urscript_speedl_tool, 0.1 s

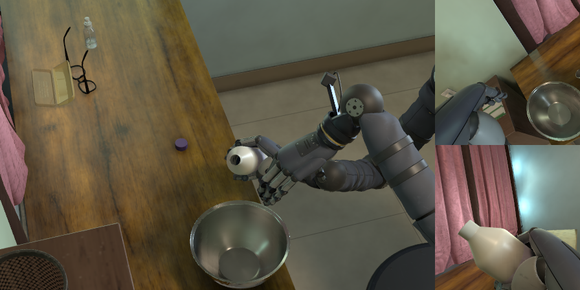R 30 1262 1080, -89 44 -11, -36 -52 77, 28, tips 15 20 122, 21 66 124, 4 60 124, -13 65 121, -28 85 110. L 136 1066 865, 0 100 0, 96 0 27, 96, tips 15 12 123, 21 -106 124, 4 -106 125, -13 -107 122, -28 -104 102. Camera 1419, 0 74 67, 100 1 0

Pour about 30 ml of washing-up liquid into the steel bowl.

speedl(in_tool([0.032, -0.129, -0.127, -0.25, -0.37, -0.27]), a=5) # right
rq_move(220) # right
set_thumb([0.000, 0.000, 0.000]) # right
set_index([0.000, 0.000, 0.000]) # right
set_middle([0.000, 0.000, 0.000]) # right
set_ring([0.000, 0.000, 0.000]) # right
set_little([0.000, 0.000, 0.000]) # right
speedl(in_tool([0.000, 0.000, 0.000, 0.00, 0.00, 0.00]), a=5) # left
rq_move(0) # left
set_thumb([0.000, 0.000, 0.000]) # left
set_index([0.000, 0.000, 0.000]) # left
set_middle([0.000, 0.000, 0.000]) # left
set_ring([0.000, 0.000, 0.000]) # left
set_little([0.000, 0.000, 0.000]) # left
